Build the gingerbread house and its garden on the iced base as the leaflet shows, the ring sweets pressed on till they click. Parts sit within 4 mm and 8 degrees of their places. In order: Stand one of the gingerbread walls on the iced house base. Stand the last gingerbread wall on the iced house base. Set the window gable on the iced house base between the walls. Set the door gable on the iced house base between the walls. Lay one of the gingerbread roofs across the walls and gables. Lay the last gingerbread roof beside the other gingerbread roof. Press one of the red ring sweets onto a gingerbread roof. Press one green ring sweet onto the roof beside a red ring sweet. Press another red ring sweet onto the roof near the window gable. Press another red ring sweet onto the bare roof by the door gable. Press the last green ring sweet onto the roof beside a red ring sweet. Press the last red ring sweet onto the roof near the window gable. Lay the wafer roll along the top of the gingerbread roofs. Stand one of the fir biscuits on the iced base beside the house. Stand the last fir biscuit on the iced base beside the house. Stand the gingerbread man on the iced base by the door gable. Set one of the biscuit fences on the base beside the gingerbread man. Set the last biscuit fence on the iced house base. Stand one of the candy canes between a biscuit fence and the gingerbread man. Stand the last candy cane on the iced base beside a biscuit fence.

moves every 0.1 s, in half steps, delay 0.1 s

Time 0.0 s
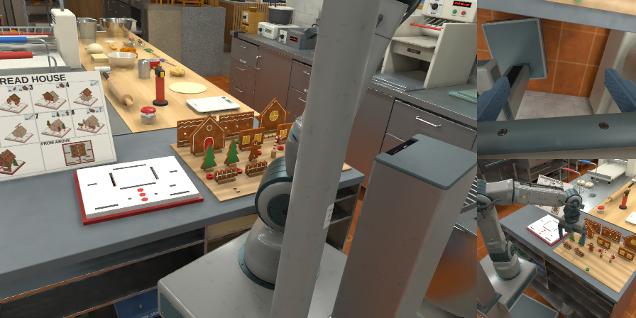C528 R566574484500600500573500568110e556498399

hold
B500500494
B500500479
B500500460
R503500499 B500500444
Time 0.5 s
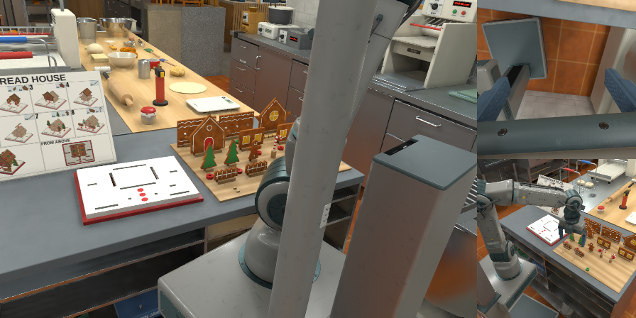C528 R571574483500600499577500564110e557498398

B500500438
B500500442
B500500454
B500500473
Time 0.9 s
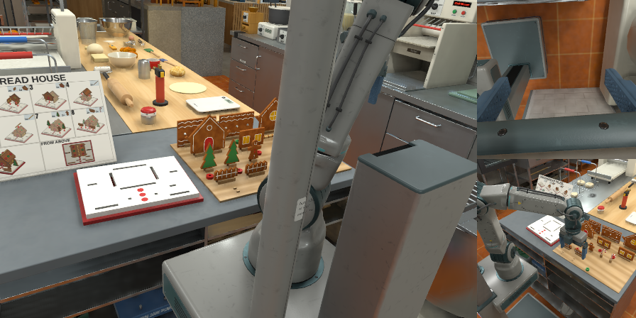C528 R587574477500600499586500550110e559498395

B504500491
R498500501 B515500501
B528500502
B533500501
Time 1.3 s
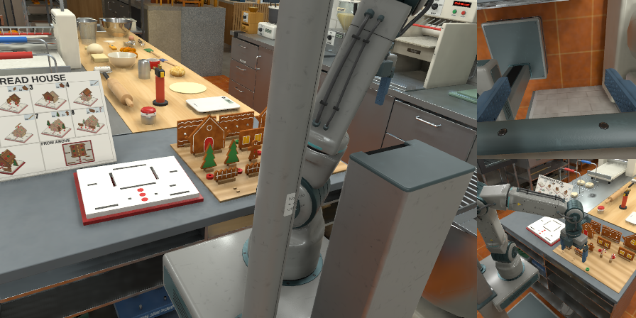C528 R586574481500600500587500549110e557498400

B527500501
hold
hold
hold
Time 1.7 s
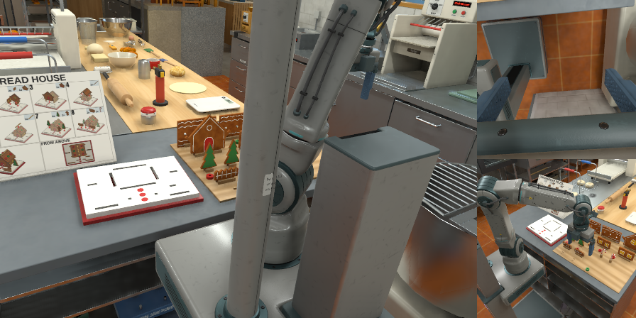C528 R582574487500600499587500549110e553498406

hold
hold
hold
hold
